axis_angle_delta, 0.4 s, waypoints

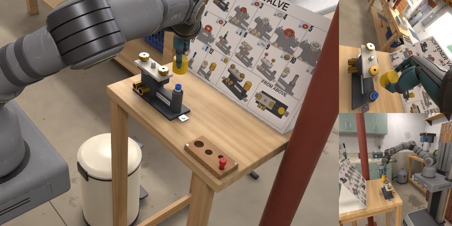R 551 10 144, 1 0 -100, 78 63 0, 20, tips 13 16 104, 12 61 105, 5 37 53. Base. Camera -52 -610 644, 54 57 -62, 77 -64 7

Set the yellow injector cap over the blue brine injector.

position: -2.5 -2.8 -0.5; rotation: 0.03 0.08 1.00 5.8; gripper: 0.5; thumb: 0.1 1.4 -0.3; index: 0.2 -1.5 -0.4; middle: 0.0 0.0 0.0
base: 0.0 0.0 0.0
